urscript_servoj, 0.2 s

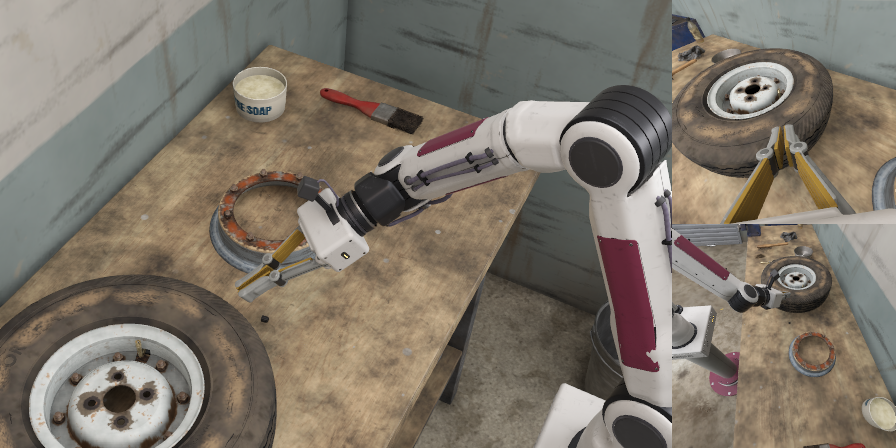R joints 12 20 117 85 45 52, 596 80 158, 57 60 -56, 75 -66 5, 4. Camera 135 782 1167, 29 -63 -72, -88 -46 4
servoj([0.2060, 0.3470, 2.0435, 1.4768, 0.7899, 0.9061])
rq_move(248)

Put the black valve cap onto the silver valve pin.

servoj([0.2365, 0.3387, 2.0805, 1.5185, 0.7885, 0.8571])
rq_move(216)
